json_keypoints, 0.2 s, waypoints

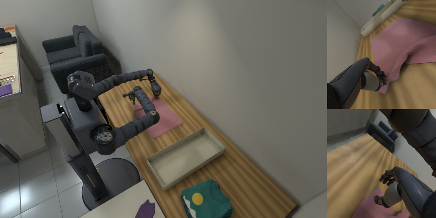R 428 262 873, 0 5 -100, 6 100 5, 44, tips 15 17 125, 21 76 126, 4 77 126, -13 77 122, -28 79 109. L 651 251 836, -1 -5 -100, -5 100 -5, 0, tips 16 -38 125, 22 -52 126, 8 -52 126, -13 -47 122, -28 -49 109. Base. Camera 27 -858 1896, 39 61 -69, 84 -54 0
{"right": {"points": [428.4, 255.8, 992.7, 426.1, 230.4, 871.1, 429.7, 294.4, 874.6], "thumb": [14.6, 17.3, 124.6], "index": [20.9, 76.3, 125.5], "middle": [4.4, 76.6, 125.7], "ring": [-12.7, 76.5, 121.8], "little": [-27.7, 78.6, 109.2]}, "left": {"points": [652.0, 256.6, 955.6, 650.9, 260.8, 835.3, 651.9, 240.9, 836.2], "thumb": [16.3, -38.1, 125.0], "index": [21.8, -52.2, 126.0], "middle": [8.3, -51.6, 125.9], "ring": [-12.8, -47.3, 121.9], "little": [-27.9, -48.8, 109.2]}, "base": [0.0, 0.0, 0.000]}

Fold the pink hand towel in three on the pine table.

{"right": {"points": [427.8, 260.1, 985.5, 426.3, 233.8, 864.1, 430.0, 298.4, 867.3], "thumb": [14.8, 17.3, 124.6], "index": [20.8, 76.4, 125.5], "ring": [-13.0, 76.2, 121.6], "little": [-27.5, 78.2, 109.1]}, "left": {"points": [652.2, 258.9, 948.4, 651.4, 263.2, 828.0, 652.3, 243.3, 829.0], "thumb": [20.5, -79.2, 102.2], "index": [18.9, -29.8, 114.8], "middle": [5.2, -39.9, 119.6], "ring": [-12.8, -48.1, 121.9], "little": [-27.7, -49.1, 109.2]}}
